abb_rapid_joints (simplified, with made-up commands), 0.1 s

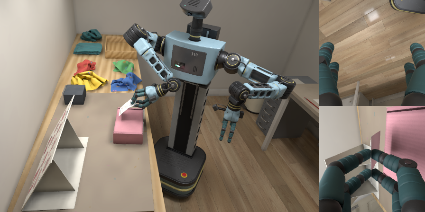R joints 118 2 -126 106 86 -106 -24, 449 -140 984, 40 -76 -51, -23 45 -86, 0, tips 19 -7 130, 19 5 129, -19 5 129, -19 -7 129. L joints 42 81 -37 126 87 -98 49, 374 328 950, 0 0 -100, -99 -14 0, 112, tips 19 67 131, 19 -66 131, -19 -66 131, -19 66 131. Torso joints 673. Base. Camera 1331 375 1669, -76 -32 -57, -44 89 8
T_ROB_R: MoveAbsJ [117.9,1.6,-125.6,105.8,86.3,-105.7,-24.5], v10, fine, tool0;
T_ROB_R: g_MoveTo 0.0;
T_ROB_R: Set_thumb [18.6,-7.1,129.7];
T_ROB_R: Set_index [18.6,4.9,128.8];
T_ROB_R: Set_middle [-18.6,4.5,129.0];
T_ROB_R: Set_ring [-18.6,-7.4,129.5];
T_ROB_L: MoveAbsJ [41.6,80.5,-36.9,125.6,87.3,-98.3,49.3], v10, fine, tool0;
T_ROB_L: g_MoveTo 111.7;
T_ROB_L: Set_thumb [18.8,66.6,130.8];
T_ROB_L: Set_index [18.6,-66.3,131.0];
T_ROB_L: Set_middle [-18.6,-66.1,131.0];
T_ROB_L: Set_ring [-18.6,66.0,130.9];
Set_torso [672.5];
Set_base [0.0,0.0,0.0];

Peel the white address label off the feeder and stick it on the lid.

T_ROB_R: MoveAbsJ [118.0,0.5,-125.9,105.9,86.3,-105.7,-24.6], v50, fine, tool0;
T_ROB_R: Set_thumb [18.6,-1.1,127.0];
T_ROB_R: Set_index [18.6,-3.3,124.8];
T_ROB_R: Set_middle [-18.6,-5.3,124.2];
T_ROB_R: Set_ring [-18.6,3.7,124.4];
T_ROB_L: MoveAbsJ [41.6,80.4,-36.9,125.7,87.2,-98.3,49.4], v10, fine, tool0;
T_ROB_L: Set_thumb [18.9,66.6,130.8];
T_ROB_L: Set_index [18.6,-65.6,131.2];
T_ROB_L: Set_middle [-18.6,-66.5,131.1];
T_ROB_L: Set_ring [-18.6,66.5,131.4];
Set_base [0.1,0.2,0.0];
